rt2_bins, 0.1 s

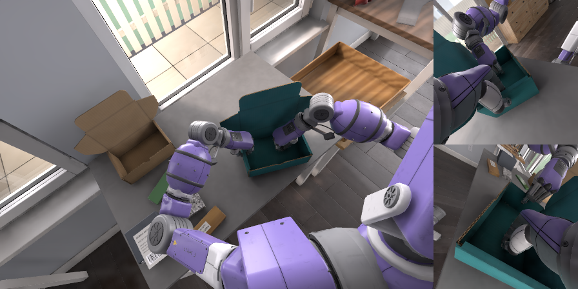R 440 -2 15, 0 -5 -100, 2 100 -5, 0, tips 15 43 122, 17 52 123, 7 45 63, -10 43 56. L 443 151 57, 0 -4 -100, 2 100 -4, 0, tips 16 -38 121, 16 -56 124, 7 -45 63, -10 -43 55. Base. Camera 129 220 795, 46 2 -89, -23 -96 -14

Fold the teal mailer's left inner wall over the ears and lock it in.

0 128 128 128 128 128 128 255 128 128 128 128 128 128 128 128 128 128 128 128 128 128 125 133 127 128 255 128 130 130 128 126 130 128 128 128 128 128 128 128 128 128
